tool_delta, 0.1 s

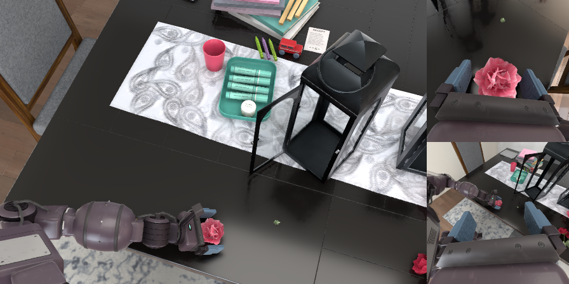R 80 814 67, -28 36 89, 91 -19 37, 94. L -13 1263 413, 86 49 17, 20 -2 -98, 94. Camera 1292, -1 88 48, 100 1 0

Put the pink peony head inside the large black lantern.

R500500500 L500500500500500500460
